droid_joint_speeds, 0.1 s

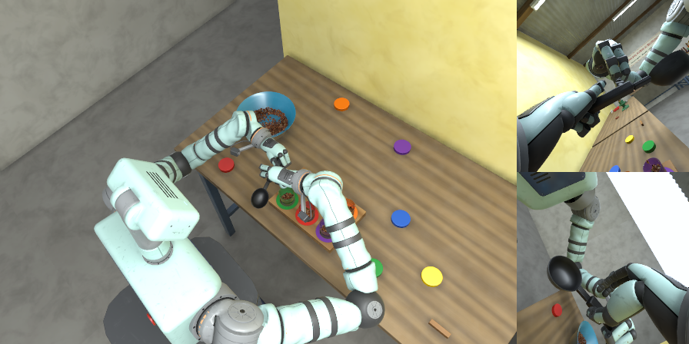R joints 62 39 -36 112 127 -68 -28, 382 41 296, 5 56 -82, -38 77 50, 28, tips 13 20 104, 17 60 105, 4 61 105. L joints 38 32 -13 108 121 -75 -11, 444 43 252, -4 -69 -72, -20 71 -67, 0, tips 55 -81 66, 19 -34 51, 4 -35 46. Torso joints 266. Base. Camera 58 -500 1292, 26 49 -83, 76 -63 -13

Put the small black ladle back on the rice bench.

[-0.03, -0.06, -0.04, -0.05, -0.06, 0.02, -0.06, 0.69, 0.000, 0.000, 0.000, 0.006, -0.009, 0.000, -0.001, -0.019, 0.000, 0.00, 0.01, 0.00, 0.02, 0.00, 0.00, 0.01, 1.00, 0.000, 0.000, 0.000, 0.000, 0.000, 0.000, 0.000, 0.000, 0.000, 0.000, 0.000, 0.000, 0.00]
